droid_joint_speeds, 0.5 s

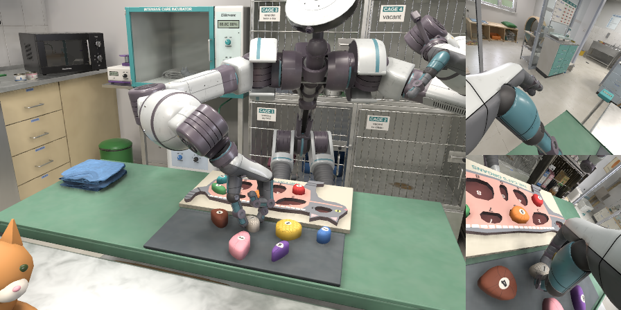R joints 115 44 -76 81 118 -84 -90, 791 -186 39, 13 8 -99, -53 85 0, 12, tips 21 34 153, 23 78 155, 8 54 87. L joints 96 61 -29 143 46 -103 121, 650 252 311, 61 -43 -66, -61 -79 -5, 119, tips 21 13 152, 30 -130 154, 6 -130 154. Torso joints 269. Camera 1588 -154 473, -94 -9 -33, -10 99 0

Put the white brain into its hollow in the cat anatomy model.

[0.09, 0.04, -0.01, 0.08, 0.02, 0.04, 0.16, 1.00, 0.000, 0.000, 0.000, 0.000, 0.000, 0.000, 0.000, 0.001, -0.010, 0.00, 0.00, 0.00, 0.00, 0.00, 0.00, 0.00, 0.00, 0.000, 0.000, 0.000, 0.000, 0.000, 0.000, 0.000, 0.000, 0.000, 0.000]
